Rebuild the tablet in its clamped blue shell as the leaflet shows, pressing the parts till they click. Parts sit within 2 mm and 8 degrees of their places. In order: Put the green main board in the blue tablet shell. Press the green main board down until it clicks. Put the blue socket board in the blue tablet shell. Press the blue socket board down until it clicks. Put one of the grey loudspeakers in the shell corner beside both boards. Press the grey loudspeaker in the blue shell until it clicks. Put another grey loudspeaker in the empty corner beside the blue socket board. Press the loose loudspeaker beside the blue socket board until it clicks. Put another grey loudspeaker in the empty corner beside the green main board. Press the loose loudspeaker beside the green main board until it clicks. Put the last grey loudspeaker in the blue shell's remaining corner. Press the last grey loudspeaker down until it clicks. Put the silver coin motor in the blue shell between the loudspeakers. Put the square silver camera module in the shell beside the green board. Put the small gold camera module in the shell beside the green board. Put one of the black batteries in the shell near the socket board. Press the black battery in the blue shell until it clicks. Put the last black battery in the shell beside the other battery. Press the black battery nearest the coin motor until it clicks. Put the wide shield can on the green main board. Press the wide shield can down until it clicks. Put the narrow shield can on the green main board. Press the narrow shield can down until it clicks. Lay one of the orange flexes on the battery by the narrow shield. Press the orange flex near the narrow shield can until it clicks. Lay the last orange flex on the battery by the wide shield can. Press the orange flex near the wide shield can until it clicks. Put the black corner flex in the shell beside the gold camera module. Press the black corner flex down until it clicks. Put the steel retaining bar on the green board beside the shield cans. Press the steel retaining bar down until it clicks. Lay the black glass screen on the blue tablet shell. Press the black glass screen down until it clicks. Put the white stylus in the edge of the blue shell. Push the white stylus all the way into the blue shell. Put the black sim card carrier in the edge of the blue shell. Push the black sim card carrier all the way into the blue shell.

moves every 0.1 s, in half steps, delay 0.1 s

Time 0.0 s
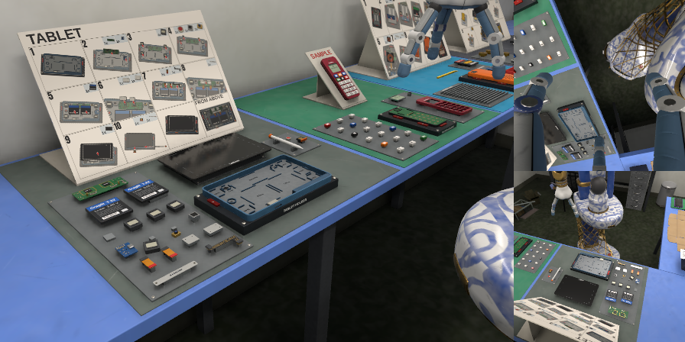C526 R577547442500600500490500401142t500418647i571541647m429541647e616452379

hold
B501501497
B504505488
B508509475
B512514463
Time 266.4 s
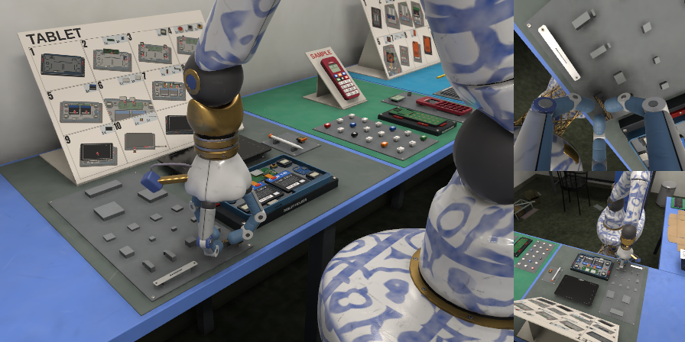C526 R488602396501600500529500596017t500484633i514508633m485508632e525476363

R500504500
Rm499501502
Rt500503500i497498500m500501502
Rt500505500i496497500m502499502
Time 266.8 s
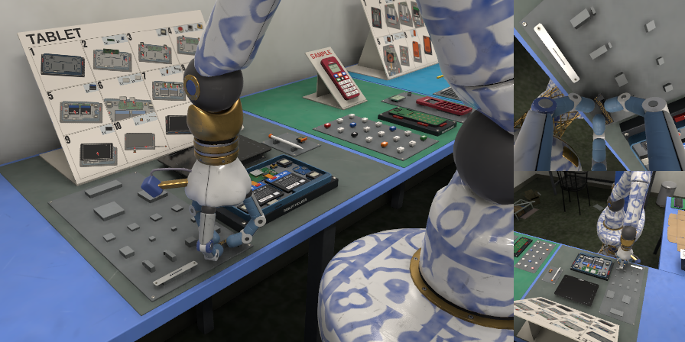C526 R488603396501600500529500596016t500484633i514508633m487507631e525476363

R499502502t500505500i495497500m502499502
Rt500504500m502499502
Rt500499500i499500499m501501501
Rt500500499i498499498m500501500
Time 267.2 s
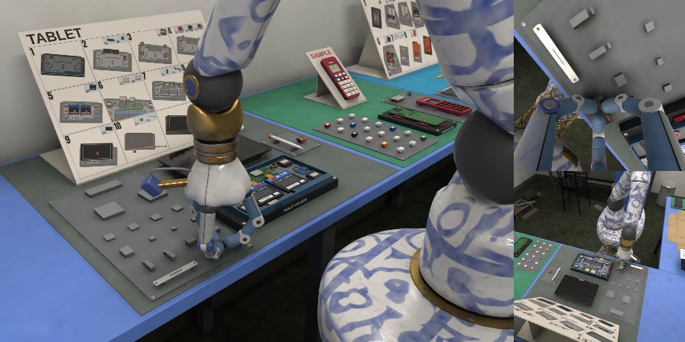C526 R487603396501600500529500596008t500488633i511506633m489505632e525476363

hold
Rt500502499i497498498m500501500
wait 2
R500492500
R500480500
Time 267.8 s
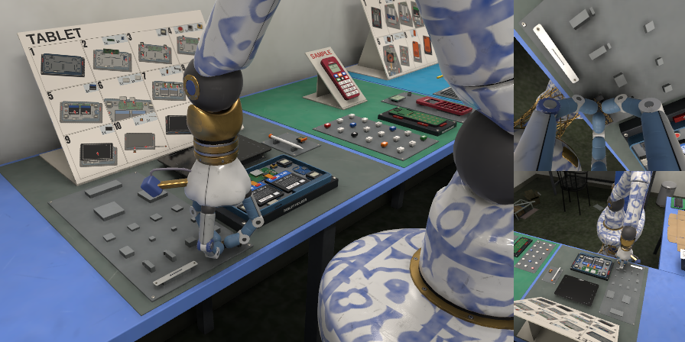C526 R487603396501600500529500596007t500489632i510506632m489506631e525476363

R501462503
R503452508i499500500
R512460524
R520474544
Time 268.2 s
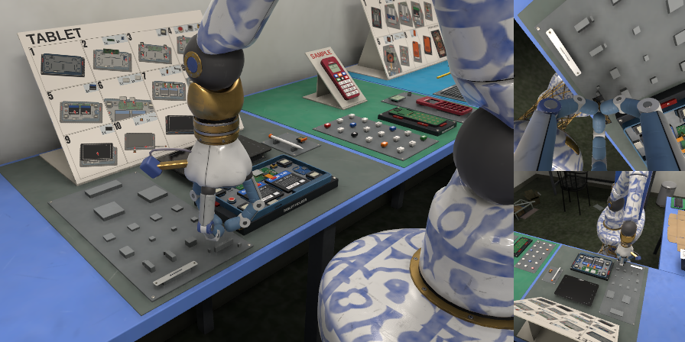C526 R488594398500600500529500596006t500489632i509505631m489506631e532472363

R533488574502500501500
R544496597m501500500
R551500613
R552500620502502501500
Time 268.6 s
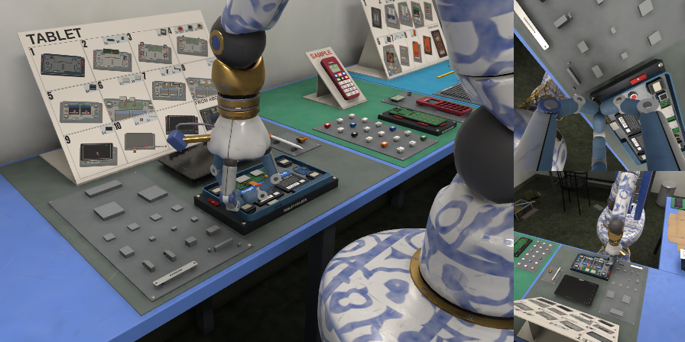C526 R497593416499600500529500596006t500490631i509505632m489506631e533472371

R552500620501502503500
R552500616
R549502605502500501500
R542502588
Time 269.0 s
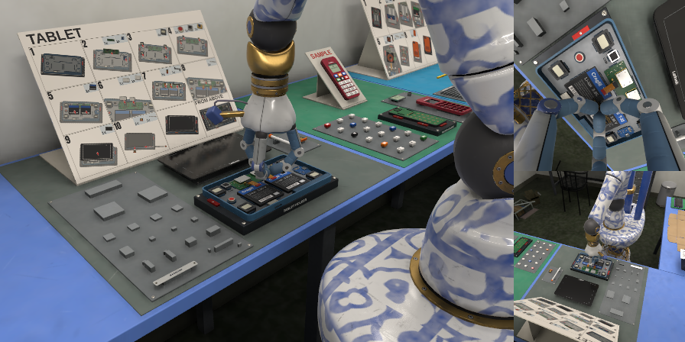C526 R508593440498600500530501595006t500490631i509505632m490506631e530476383

R532502569
R523504551502500501500e491514527
R512510529
R505516512
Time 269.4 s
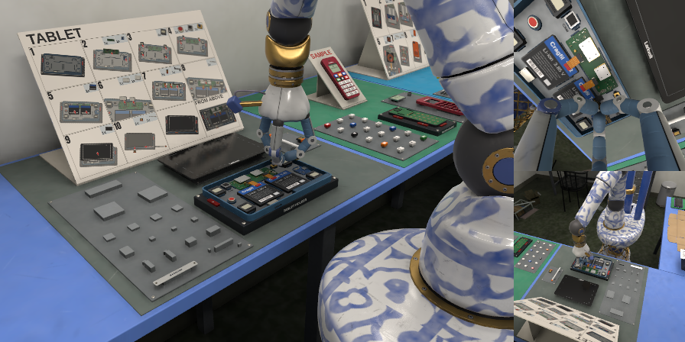C526 R513594451498600500530501595006t500490631i509505632m490506631e528479390

R502512501
hold
hold
hold
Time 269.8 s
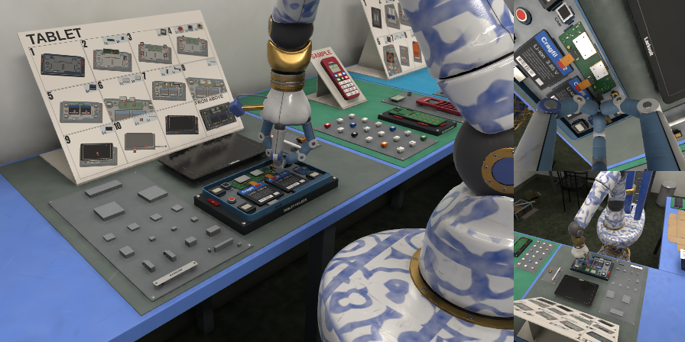C526 R513596451498600500530500595006t500490631i509505632m490506631e528480391

R498508499
R498514499501496498500
R500516500
R500512500
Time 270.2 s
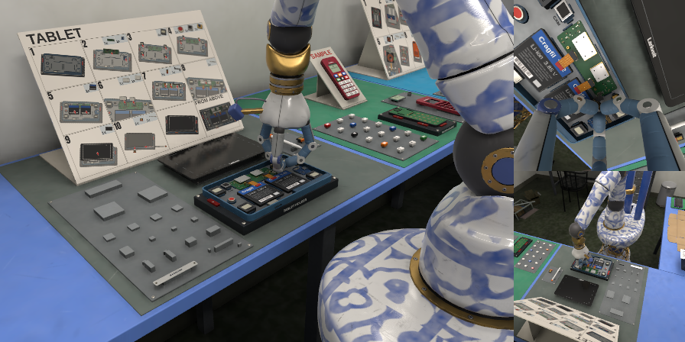C526 R513598451499600501528500596006t500490631i509505632m490506631e527480391

R501508498t500498500i501500500m499501500
R499502497t500495501i504502501m497502501
R499500497t500493501i507504501m495503501
R499500497t500494501
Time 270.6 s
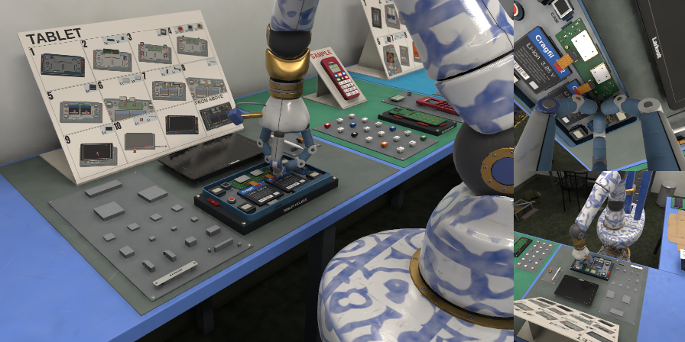C526 R513599451499600501528500596012t500485632i512507632m487508632e526481392

R499500497
hold
Rt500498501m498501501
hold
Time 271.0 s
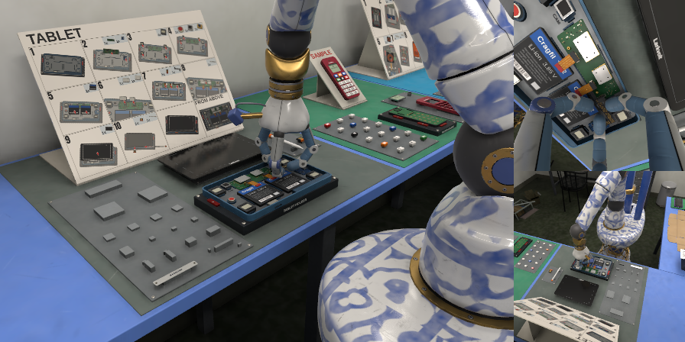C526 R513599450499600501528500596019t500482632i516509633m485509632e526481392

R500496500
R500494500
R500488500
R500482500t500501500
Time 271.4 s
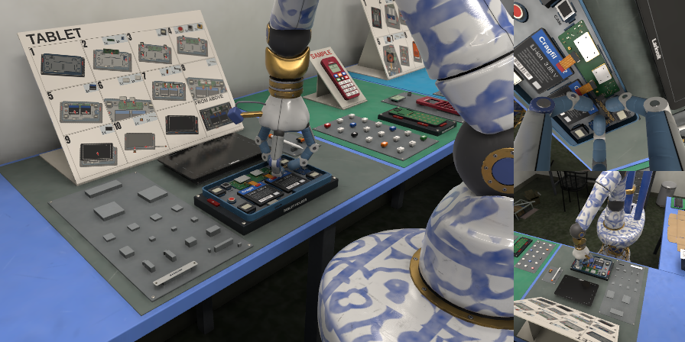C526 R513598450499600501528500596021t500481633i516509633m484510633e527480391

R502480501502500501500m500499500
R502480505503500499500t500498500i502501500m498501500
R503480511505500498500t500492500i507504500m493504500
R503484515509500496500t500486500i512507500m489507500
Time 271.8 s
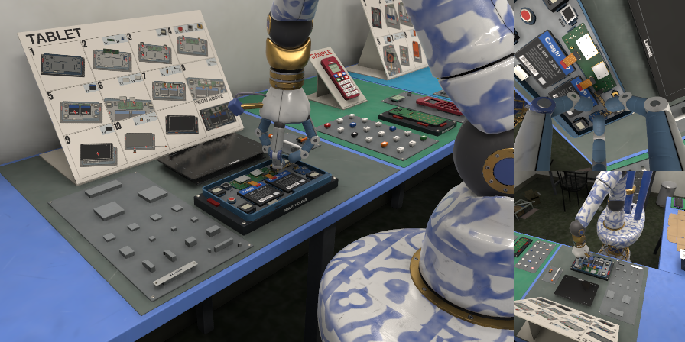C526 R513593452499600503528497596025t500479633i517510633m482510633e528479389

R506486519511500497500t500485504i515509506m485509506
R507488522512500495500t500485510i515509511m485509511
R507490522512500495500
R505490521512500495500i506503506
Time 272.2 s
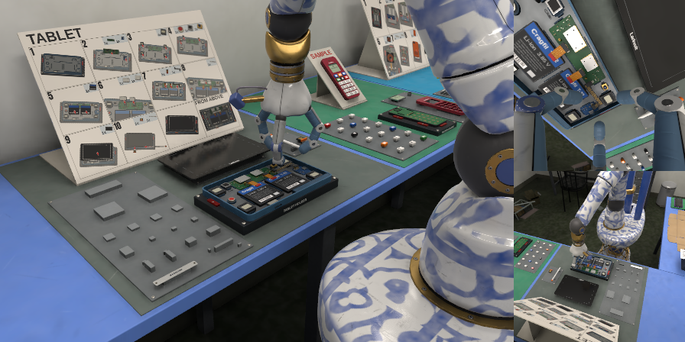C526 R515591456502599511528489595064t500461641i535520642m465520642e528478387

R507490522514502496500
R506492519512502495500
R505494516509500496500
R504494514508500497500t500498500
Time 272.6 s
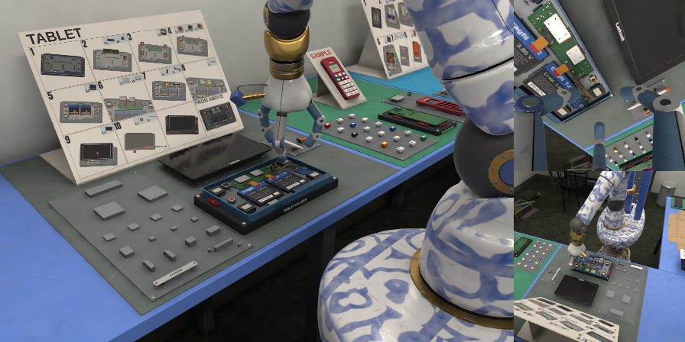C526 R516589460505598518528481594067t500460643i537521644m464521644e527478386

R503496508505500498500t500498501
R502498505
R501500503503500499500
hold
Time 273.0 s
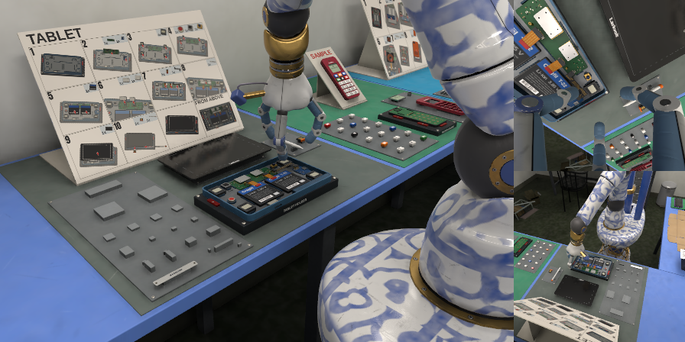C526 R516589462506598521528478593068t500458644i537521644m464521644e527478385

hold
hold
R500510500
R502520501
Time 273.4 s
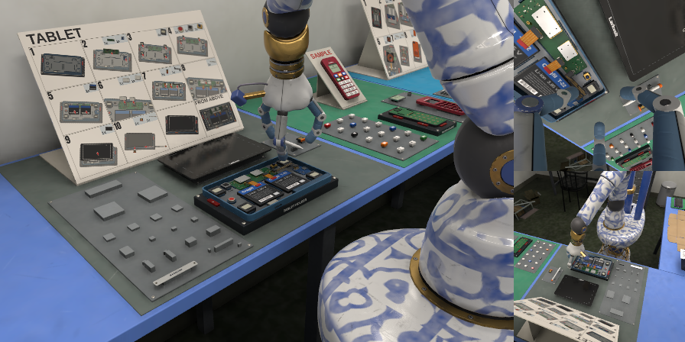C526 R516589462506597522528477593069t500458644i537521644m464521644e527478385

R502524501
R502520501
R500518500
R499516502
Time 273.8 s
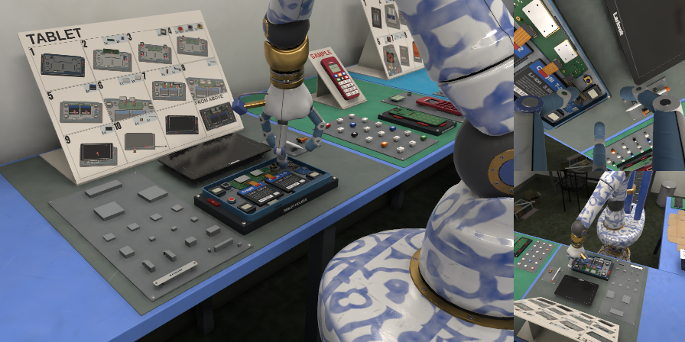C526 R516593462506597521528478593068t500459644i537521644m464521644e525480387

R499514502
hold
hold
Rt500497502
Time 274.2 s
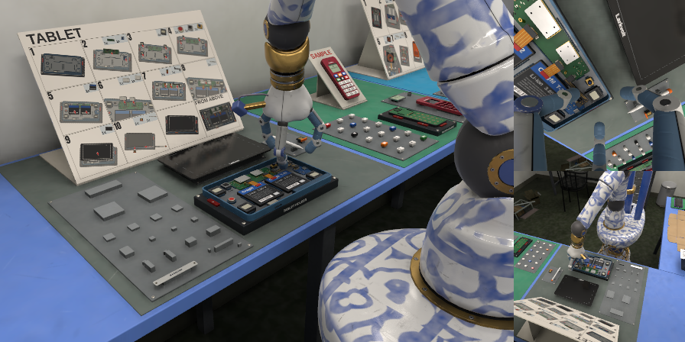C526 R516594461505598520528479594067t500460643i537521644m464521644e525480388

R500508504t500496502
R500498504
R499486502t500501499i497498497m503498497
R491478486501494498500t500507493i492496490m508495490
R484476467499488497500t500512489i489494489m511494489
